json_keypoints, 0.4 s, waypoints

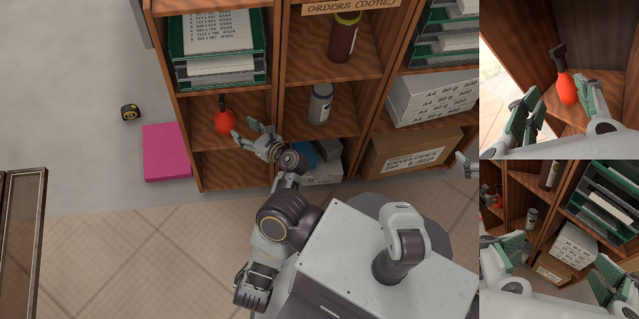R 472 -75 863, 55 70 -46, 82 -53 18, 112. L 333 561 582, 22 93 -31, 97 -24 -1, 62. Camera -321 93 2007, 35 27 -90, 53 -85 -4
{"right": {"points": [405.4, -158.8, 918.2, 417.4, -40.0, 851.2, 526.2, -110.5, 875.3]}, "left": {"points": [306.6, 450.1, 619.3, 373.1, 551.5, 582.2, 293.6, 570.8, 582.7]}}

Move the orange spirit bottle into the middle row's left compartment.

{"right": {"points": [405.4, -159.0, 918.1, 417.3, -40.1, 851.2, 526.2, -110.7, 875.4]}, "left": {"points": [292.6, 419.0, 621.8, 358.6, 520.6, 584.7, 279.1, 539.6, 585.3]}}
